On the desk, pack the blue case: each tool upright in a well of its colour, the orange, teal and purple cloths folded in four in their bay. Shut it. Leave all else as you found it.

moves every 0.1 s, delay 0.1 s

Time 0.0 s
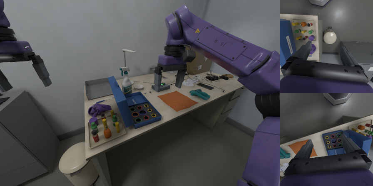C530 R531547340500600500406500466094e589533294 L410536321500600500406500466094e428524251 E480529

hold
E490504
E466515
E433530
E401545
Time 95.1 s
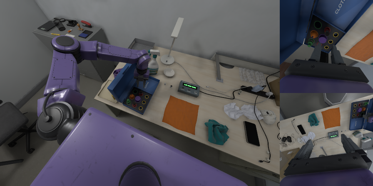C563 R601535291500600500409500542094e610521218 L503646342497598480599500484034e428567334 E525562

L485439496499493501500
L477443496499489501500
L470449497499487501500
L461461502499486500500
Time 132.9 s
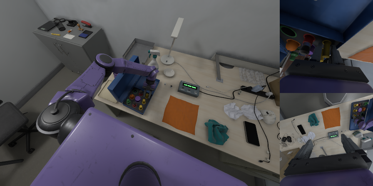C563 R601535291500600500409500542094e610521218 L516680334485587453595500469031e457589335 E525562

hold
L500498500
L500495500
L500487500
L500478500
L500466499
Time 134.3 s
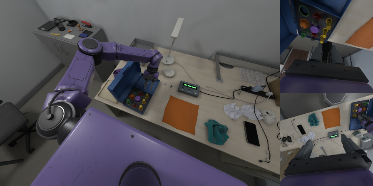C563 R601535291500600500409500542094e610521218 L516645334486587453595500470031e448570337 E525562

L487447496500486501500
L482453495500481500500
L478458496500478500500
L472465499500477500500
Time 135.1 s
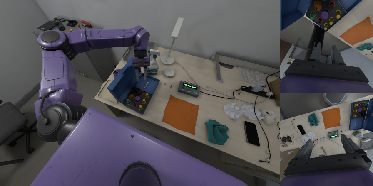C563 R601535291500600500409500542094e609521218 L502617334505587452599500510035e421561331 E525562

L439501523501477501504
L438503524501477501500
L438503524500477501500
L438504525500477501500
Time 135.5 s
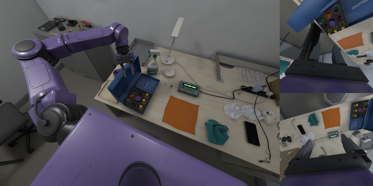C563 R601535291500600500409500542094e610521218 L483616341517588456593500536039e403564321 E525562

L438503525501477501504
L437504525501477501500
L438505525501477501500
L444510521501478501500
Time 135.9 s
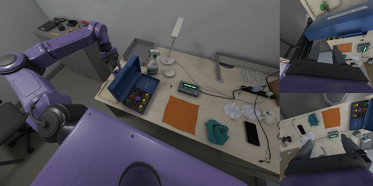C563 R601535291500600500409500542094e610521218 L463617350528588462581500559043e390569309 E525562

L454517517501480501500
L471531508501483501500
L487544499500486501500
L501555492500488501500
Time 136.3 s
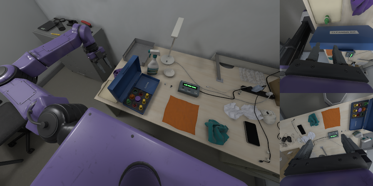C563 R601535291500600500409500542094e610521218 L447622356535589471565499576043e384574300 E525562

L509560487500489501500
L513563486500490500500
L514563485500491500500
L513563486501492500500
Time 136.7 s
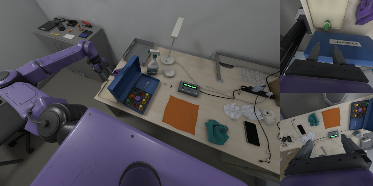C563 R601535291500600500409500542094e610521218 L449641352538589475554500584043e383576297 E525562

L512561488501493500500
L509557491501495500500
L506552494
L503547497
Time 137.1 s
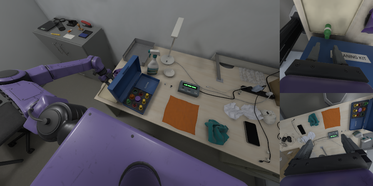C563 R601535291500600500409500542094e610521218 L453661348540589478547500588043e384576300 E525562

L502542499
L501535500
L500527500
L500518500
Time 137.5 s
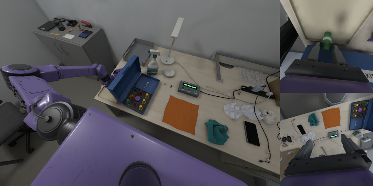C563 R601535291500600500409500542094e610521218 L454675347540589479547500588043e389576307 E525562

L500510500
L500505500
hold
hold
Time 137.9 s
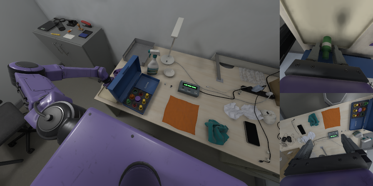C563 R601535291500600500409500542094e610521218 L454680347540589479547500589043e391576310 E525562

hold
L500500500500500500496
hold
hold
L500499500500500500496
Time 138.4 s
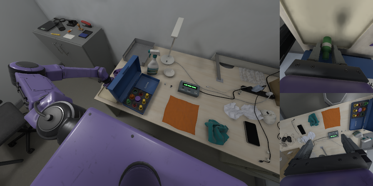C563 R601535291500600500409500542094e610521218 L454680347540589479547500589039e391577310 E525562

hold
L500499500500500500496
L500500500
L500500500500500500496
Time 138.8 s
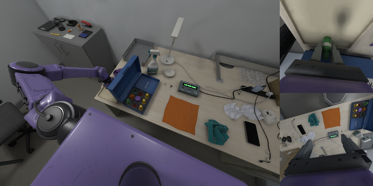C563 R601535291500600500409500542094e610521218 L454680347540589479547500589031e391576310 E525562

hold
L500500500500500500496
hold
L500500500500500500496
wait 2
L500499500
L500496500
L500488500
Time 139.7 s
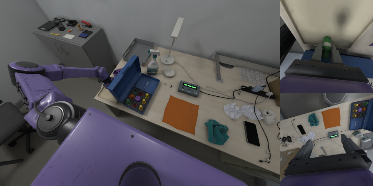C563 R601535291500600500409500542094e610521218 L454680347540589479547500589029e391576310 E525562

L499478500
L498467501
L497457501
L493450503
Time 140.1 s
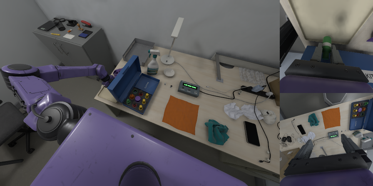C563 R601535291500600500409500542094e610521218 L453672348540589479546500589029e388576306 E525562

L489447506
L483444509
L479442512e489501480
L475442514
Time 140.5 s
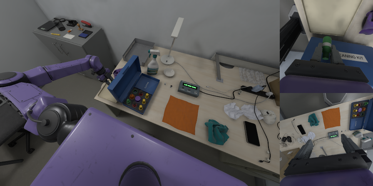C563 R601535291500600500409500542094e610521218 L449655350540589480546499589029e383577297 E525562

L475443514499502500500
L480446512499505500500
L487449510499509500500
L496455506500514500500
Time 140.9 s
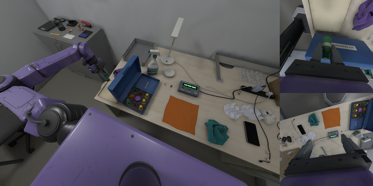C563 R601535291500600500409500542094e610521218 L442637354540589478549500587029e381577293 E525562

L504460504500519500500
L509463502500522500500
L511465501499524500500
L512466500500524500500
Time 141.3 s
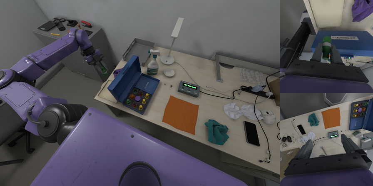C563 R601535291500600500409500542094e610521218 L443624355534589471566500575029e383575297 E525562

L512467500500524500500
L513470499500524500500
L513474498500524500500
L515482496500524500500
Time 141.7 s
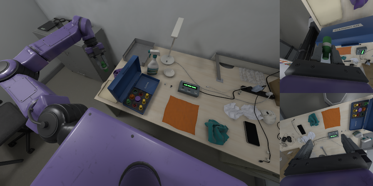C563 R601535291500600500409500542094e610521218 L447613355525589462584500555029e387571305 E525562

L516490495500524500500
L517496494500524500500
L518499493499524500500
L518500492500524500500
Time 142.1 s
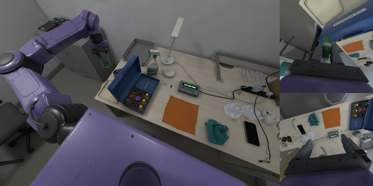C563 R601535291500600500409500542094e610521218 L452610354514589457595500530029e392567311 E525562

L519501492500524500500e516494516
L519501492500524500500
L519501493500524500500
L518500494500524500500
